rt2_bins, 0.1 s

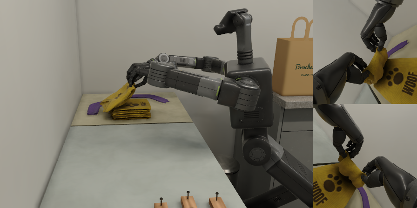R 625 -226 173, 49 33 -81, 51 64 57, 0, tips 16 45 122, 21 59 126, 3 56 125, -13 50 121, -27 53 109. L 584 -133 172, 58 12 -80, -80 28 -53, 1, tips 20 -44 121, 22 -62 126, 4 -58 125, -12 -52 122, -28 -55 110. Base. Camera 136 1366 587, 20 -93 -31, -98 -22 1

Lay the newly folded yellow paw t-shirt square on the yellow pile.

0 122 125 123 128 126 128 255 128 128 128 128 128 128 128 128 128 128 128 128 128 128 128 122 125 124 130 125 128 255 128 128 128 128 128 128 128 128 128 128 128 128 128 128 128 128 128 128
